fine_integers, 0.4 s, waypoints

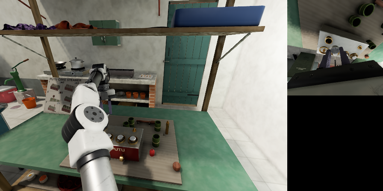R 701 405 195, -20 -19 -96, 69 -72 0, 28. Base. Head 20 24. Camera 257 31 540, 86 31 -41, 34 -94 0
70087,40479,19476,27984,11227,-3939,2801,0,0,0,3510,4213

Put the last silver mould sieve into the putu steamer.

62303,41110,16359,27893,11254,-3928,2480,-4,-12,-1,3508,4215
